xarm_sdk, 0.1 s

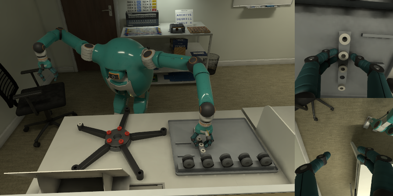R 284 -472 193, 1 0 -100, -35 94 0, 67, tips 0 -43 145, 12 41 147, -12 42 147. L 465 634 42, 0 0 -100, 33 -95 0, 32, tips 0 25 146, 12 -24 147, -12 -24 147. Base. Camera 1268 613 872, -78 -27 -56, -31 95 -3
right.set_servo_cartesian([284.2, -471.8, 192.5, -179.8, 0.3, -159.6])
right.set_gripper_position(452)
right.move_thumb(0.0, -42.7, 145.4)
right.move_index(11.5, 41.4, 146.9)
right.move_middle(-11.5, 41.5, 146.6)
left.set_servo_cartesian([465.3, 634.3, 41.8, 180.0, -0.1, 19.0])
left.set_gripper_position(214)
left.move_thumb(0.0, 25.0, 145.9)
left.move_index(11.5, -23.6, 147.1)
left.move_middle(-11.5, -24.2, 147.0)
base.move(0.0, 0.0, 0.0)

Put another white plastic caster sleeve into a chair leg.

right.set_servo_cartesian([284.0, -471.7, 192.6, -179.8, 0.3, -159.6])
right.set_gripper_position(453)
right.move_thumb(0.0, -43.1, 145.4)
right.move_index(11.5, 41.7, 146.9)
right.move_middle(-11.5, 42.0, 146.5)
left.set_servo_cartesian([465.3, 634.4, 42.0, 180.0, -0.1, 19.0])
left.set_gripper_position(138)
left.move_thumb(0.0, 19.0, 145.9)
left.move_index(11.5, -17.6, 147.1)
left.move_middle(-11.5, -18.2, 147.0)
base.move(-0.2, -0.1, 0.0)
